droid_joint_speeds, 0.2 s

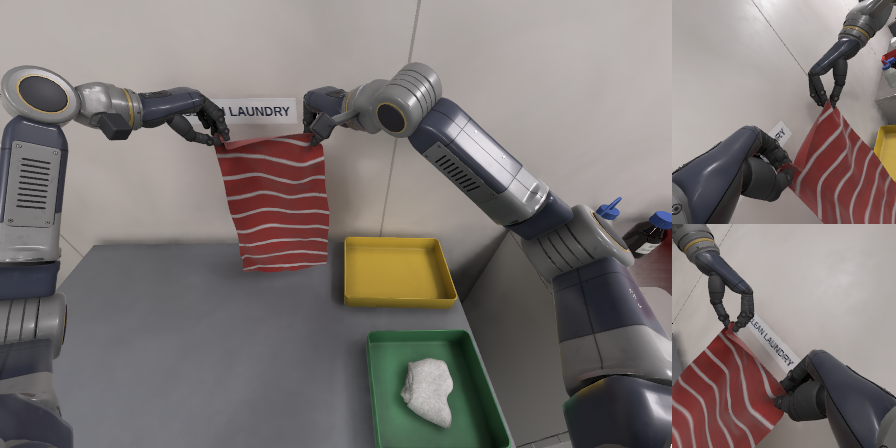R joints 19 85 -59 83 56 -57 23, 620 47 457, 39 31 -87, 68 54 50, 0, tips 13 40 125, 21 51 126, 4 51 126, -13 47 122, -27 49 109. L joints 45 73 -35 78 84 -75 -24, 614 230 457, 37 -33 -87, -65 58 -50, 0, tips 16 -43 122, 21 -58 125, 4 -57 124, -13 -54 122, -28 -56 110. Torso joints 641. Base. Head 0 44. Camera 117 1 706, 72 0 -70, 0 -100 0

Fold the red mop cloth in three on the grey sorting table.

[0.01, -0.02, -0.01, 0.01, -0.01, 0.01, 0.01, 1.00, 0.000, 0.000, 0.000, 0.000, 0.000, 0.000, 0.000, 0.000, 0.000, 0.000, 0.000, 0.000, 0.000, 0.000, 0.000, -0.01, -0.01, 0.00, -0.01, -0.01, 0.01, -0.02, 1.00, 0.000, 0.000, 0.000, 0.000, 0.000, 0.000, 0.000, 0.000, 0.000, 0.000, 0.000, 0.000, 0.000, 0.000, 0.000, 0.000, 0.000, 0.000, 0.00, 0.00, 0.00]
